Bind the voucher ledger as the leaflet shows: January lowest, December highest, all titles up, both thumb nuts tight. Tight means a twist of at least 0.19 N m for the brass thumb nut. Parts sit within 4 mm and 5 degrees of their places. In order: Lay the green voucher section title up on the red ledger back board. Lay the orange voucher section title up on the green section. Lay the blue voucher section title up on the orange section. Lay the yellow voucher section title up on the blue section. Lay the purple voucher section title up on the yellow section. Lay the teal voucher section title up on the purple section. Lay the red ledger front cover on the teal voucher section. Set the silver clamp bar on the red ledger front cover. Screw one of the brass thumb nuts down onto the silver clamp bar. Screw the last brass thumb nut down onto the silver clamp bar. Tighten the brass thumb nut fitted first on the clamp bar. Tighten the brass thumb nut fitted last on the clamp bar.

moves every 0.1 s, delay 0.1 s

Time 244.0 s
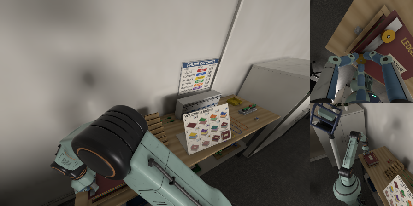C535 R420664294500600500583500556018t500484646i514506645m483508646e482544276

R502499499500509500500
R501499499500509500500
R500500500500498500500
Rt501518490i474502487m520478484
hold
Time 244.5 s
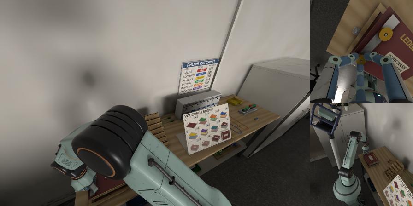C535 R420664295500600500585501552018t500484646i513508645m481506647e482544277

R501500499500501500500
Rt501517491i476500488m522480484
Rt500513493i483496491m517485488
R501499499t500504498i493500498m506494497
Rt500499500i501501500m499500500
R501499499t500497500i502502500m497501500
Rt500496500i503504500m495502500
Rt500483500i515510500m486509500
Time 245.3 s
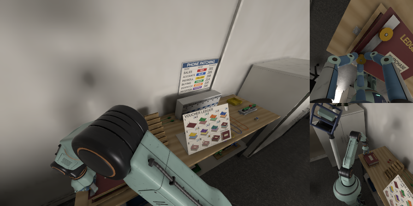C535 R420664294500600500586500552024t500481646i516509646m479508647e482544276

Rt500481500i520512500m488510500
Rt500486500i515508500
Ri507503500
Ri501500500
Rm500501499
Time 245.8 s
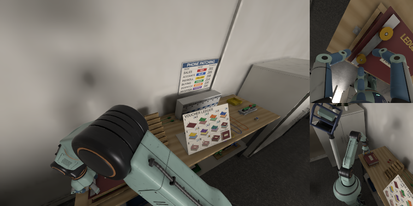C535 R420664294500600500586501552060t500462646i533519646m466518647e482544276

R500498500
R500495500m501501500
R499486501
R497476501
R492465503
R487458505
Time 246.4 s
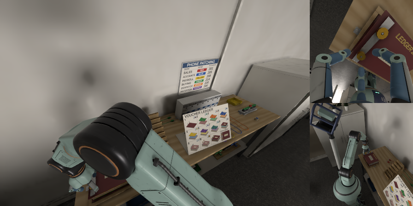C535 R419656295499600500586501552060t500462646i533519646m467519647e486540275

R483455507
R483457507
R486465505
R490475503
R494486502
